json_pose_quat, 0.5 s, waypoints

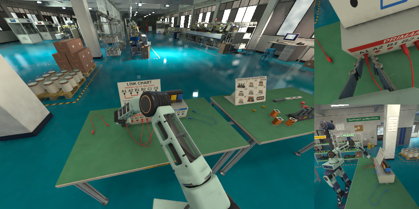R 600 463 67, 54 17 -82, 29 -96 -1, 28. Base. Camera 6 143 752, 79 7 -61, 9 -100 0
{"arm": {"position": [0.600, 0.463, 0.067], "rotation": [0.046, -0.945, -0.137, -0.294], "gripper": 0.028}, "base": [0.000, 0.000, 0.000]}

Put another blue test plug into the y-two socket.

{"arm": {"position": [0.591, 0.456, 0.079], "rotation": [0.048, -0.944, -0.142, -0.294]}}
